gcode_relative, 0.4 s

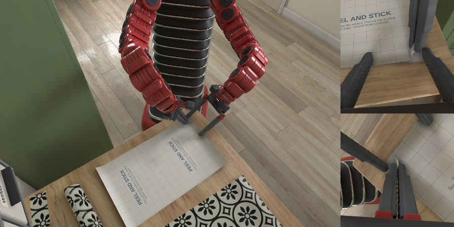R 530 109 818, -22 38 -90, 94 -18 -30, 2. L 540 151 821, 49 -59 -64, -77 -64 1, 80. Camera 1039 149 1595, -56 -10 -82, -19 98 0

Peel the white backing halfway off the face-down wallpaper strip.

T1 G91 G1 X7.9 Y-0.7 Z6.6 A0.1 B-0.1 C0.2 S0.0
T2 G91 G1 X-0.5 Y-0.6 Z-10.6
